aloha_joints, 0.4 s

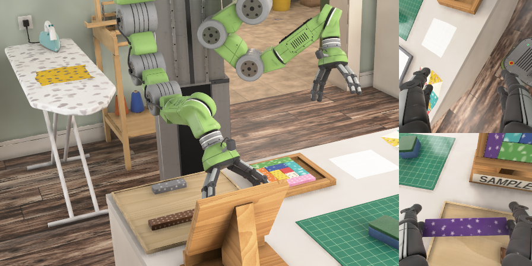R joints -8 25 36 47 32 -81 100, 765 -63 65, 60 23 -76, 36 -93 0, 126, tips 18 -86 139, 18 86 140, -18 87 139, -18 -87 138. L joints 65 -58 92 94 102 -160 57, 302 398 130, 47 -9 -88, -74 -59 -33, 126, tips 18 74 147, 18 -74 147, -18 -74 147, -18 74 147. Torso joints 713. Base. Camera 2163 -430 857, -90 18 -39, 22 97 -6
[1.141, -1.006, 1.610, 1.633, 1.780, -2.793, 1.000, 1.00, 0.018, 0.074, 0.147, 0.018, -0.074, 0.147, -0.018, -0.074, 0.147, -0.018, 0.074, 0.147, -0.142, 0.437, 0.629, 0.823, 0.562, -1.420, 1.740, 1.00, 0.018, -0.086, 0.139, 0.018, 0.086, 0.140, -0.018, 0.087, 0.139, -0.018, -0.087, 0.138, 0.713, 0.000, 0.000, 0.000]

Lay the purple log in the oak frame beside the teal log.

[1.141, -1.000, 1.597, 1.639, 1.775, -2.789, 0.996, 1.00, 0.018, 0.074, 0.147, 0.018, -0.074, 0.147, -0.018, -0.074, 0.147, -0.018, 0.074, 0.147, -0.190, 0.377, 0.676, 0.890, 0.776, -1.566, 1.566, 1.00, 0.018, -0.086, 0.139, 0.018, 0.086, 0.139, -0.018, 0.081, 0.142, -0.018, -0.081, 0.141, 0.715, 0.000, 0.000, 0.000]
